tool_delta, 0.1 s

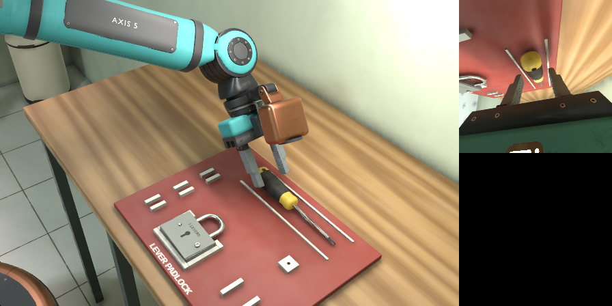R 72 590 641, 35 81 -47, 81 0 59, 50. Camera 641, 0 64 76, 100 0 0

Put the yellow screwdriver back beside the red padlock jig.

R485499449
